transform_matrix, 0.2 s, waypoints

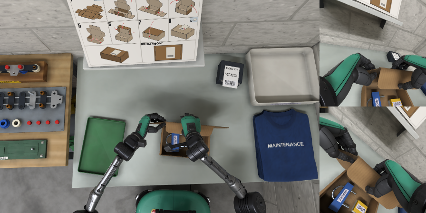R 616 8 195, 3 1 -100, 99 11 4, 33, tips 16 18 124, 21 66 125, 4 66 125, -13 63 122, -27 65 109. L 628 103 197, 13 -81 -57, -99 -16 0, 0, tips 16 -43 122, 21 -54 124, 4 -56 124, -13 -58 122, -28 -60 109. Base. Camera 494 112 1211, 20 1 -98, 3 -100 0
right matrix: -0.107 0.994 0.035 0.616 0.994 0.107 0.009 0.008 0.005 0.035 -0.999 0.195; gripper: 0.033; thumb: 0.016 0.018 0.124; index: 0.021 0.066 0.125; middle: 0.004 0.066 0.125; ring: -0.013 0.063 0.122; little: -0.027 0.065 0.109
left matrix: 0.090 -0.987 0.134 0.628 -0.564 -0.161 -0.810 0.103 0.821 -0.003 -0.571 0.197; gripper: 0.000; thumb: 0.016 -0.043 0.122; index: 0.021 -0.054 0.124; middle: 0.004 -0.056 0.124; ring: -0.013 -0.058 0.122; little: -0.028 -0.060 0.109
base: 0.000 0.000 0.000

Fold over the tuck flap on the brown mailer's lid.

right matrix: -0.107 0.994 0.036 0.618 0.994 0.107 0.008 0.008 0.004 0.037 -0.999 0.195; gripper: 0.017; thumb: 0.016 0.026 0.123; index: 0.021 0.062 0.124; middle: 0.004 0.065 0.125; ring: -0.013 0.060 0.122; little: -0.027 0.063 0.109
left matrix: 0.095 -0.987 0.130 0.627 -0.565 -0.161 -0.809 0.102 0.820 0.003 -0.573 0.195; thumb: 0.020 -0.068 0.109; index: 0.020 -0.038 0.117; middle: 0.004 -0.047 0.120; ring: -0.013 -0.055 0.121; little: -0.027 -0.060 0.109
